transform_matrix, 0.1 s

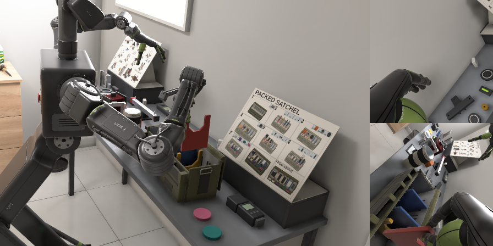R 418 -173 303, 38 5 -92, -14 99 0, 0, tips 15 37 124, 17 56 126, 6 45 63, -10 43 56, -22 41 51. L 420 354 372, 17 -2 -99, -97 17 -17, 96, tips 15 12 123, 21 -106 124, 4 -106 125, -13 -107 122, -28 -104 102. Base. Camera -80 -1362 814, 35 85 -38, 93 -33 12
right matrix: -0.913 -0.137 0.385 0.418 -0.128 0.990 0.050 -0.173 -0.388 -0.003 -0.922 0.303; gripper: 0.000; thumb: 0.015 0.037 0.124; index: 0.017 0.056 0.126; middle: 0.006 0.045 0.063; ring: -0.010 0.043 0.056; little: -0.022 0.041 0.051
left matrix: -0.166 -0.972 0.169 0.420 -0.986 0.165 -0.016 0.354 -0.012 -0.170 -0.985 0.372; gripper: 0.096; thumb: 0.015 0.012 0.123; index: 0.021 -0.106 0.124; middle: 0.004 -0.106 0.125; ring: -0.013 -0.107 0.122; little: -0.028 -0.104 0.102
base: 0.000 0.000 0.000

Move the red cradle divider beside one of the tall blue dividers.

right matrix: -0.912 -0.138 0.387 0.412 -0.127 0.990 0.052 -0.129 -0.390 -0.002 -0.921 0.305; thumb: 0.019 0.068 0.109; index: 0.022 0.024 0.110; middle: 0.006 0.044 0.063; ring: -0.011 0.042 0.056
left matrix: -0.166 -0.972 0.169 0.420 -0.986 0.165 -0.018 0.354 -0.011 -0.170 -0.985 0.372
